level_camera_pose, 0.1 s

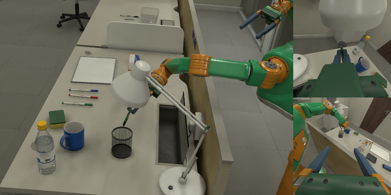R 465 491 1333, -76 48 -44, -55 -11 83, 80. L -4 684 994, -57 41 -71, -82 -39 43, 8. Camera 1071, 4 54 84, 100 -7 0
R616623583424548456445489583080 L499671499443541429418461543008

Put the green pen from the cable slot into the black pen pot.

L498671499440538429420464548000
